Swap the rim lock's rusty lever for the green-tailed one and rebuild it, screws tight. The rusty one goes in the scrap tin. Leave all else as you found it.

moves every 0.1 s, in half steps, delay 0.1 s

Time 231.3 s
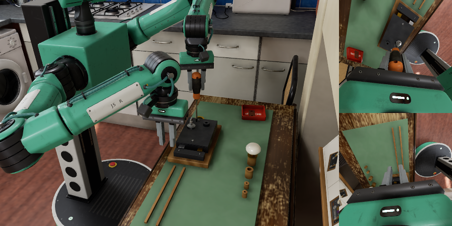C531 R496629419500600500405500531019e412600388 L519625491500600501403500477031e529562583

L491498466497382501500e471470460
L491498466499382502500e467470458
L491496466500382500500e466470457
L489496465498382499500e461468457
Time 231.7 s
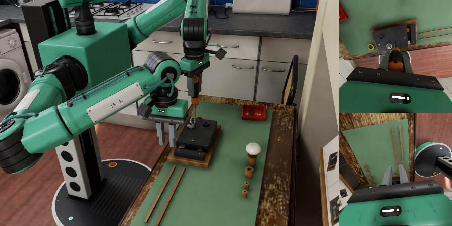C531 R496629419500600500405500531019e412601388 L517625484500600501455501411031e522555575

L488498466498384499500e460472458
L489500469500392500500e462478459
L491500473500406500500e467482462
L495502482498436499500e477488473
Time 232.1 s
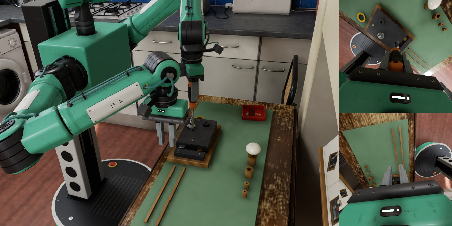C531 R496629419500600500405500531019e412601388 L516626477500600501526501403031e515550568

L495504492498464499500
L497502501500484500500
hold
L499498502
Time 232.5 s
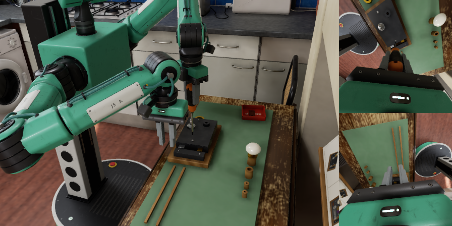C531 R496629419500600500405500531019e413601388 L515626474500600501556501417031e512548565

hold
L499500502
L498510503497502501500
L500520504
L501520503
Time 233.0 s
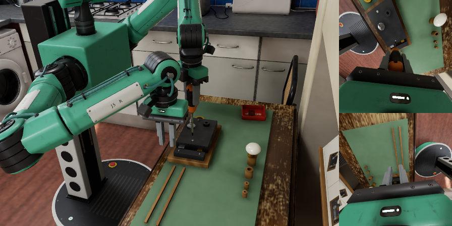C531 R496629419500600500405500531019e412601388 L515628474500600500556500417031e512549565

L501516503
L499512502500504500500
L499510502500514500500
L499506502498554499500e517520499
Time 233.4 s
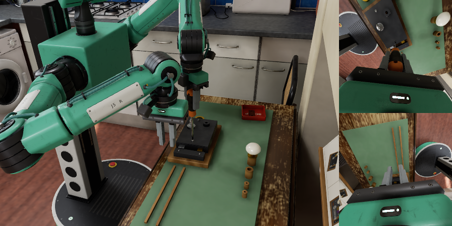C531 R496629419500600500405500531019e412601388 L515632474500600500553500416031e514551564

L499504502498596499500
L501502503498616499500e535542505
L502502501497620501500
L502502501498620499500e531544503
